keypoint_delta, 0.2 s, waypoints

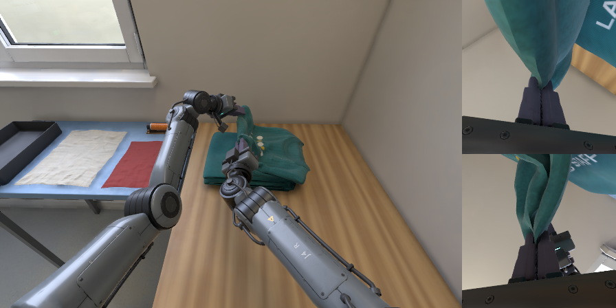R 33 420 524, 9 7 99, -79 62 2, 7. L 37 415 719, 69 48 54, -70 64 32, 6. Base. Head 36 41. Camera 593, 0 66 75, 100 0 0

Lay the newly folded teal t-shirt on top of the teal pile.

R490504500497505501507502500 L489512501511487497503491499 B500500500 E500500
